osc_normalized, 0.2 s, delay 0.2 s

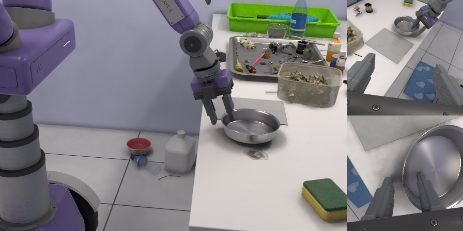R 608 -58 41, 35 5 -93, 92 -18 34, 39. L 495 298 264, 39 -76 -52, -90 -43 -5, 94. Camera 576 -1109 551, -8 89 -44, 99 11 3

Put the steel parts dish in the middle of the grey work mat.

[0.000, -0.001, -0.003, 0.000, 0.000, 0.000, 1.00, 0.000, 0.000, 0.000, 0.000, 0.000, 0.000, -1.00]
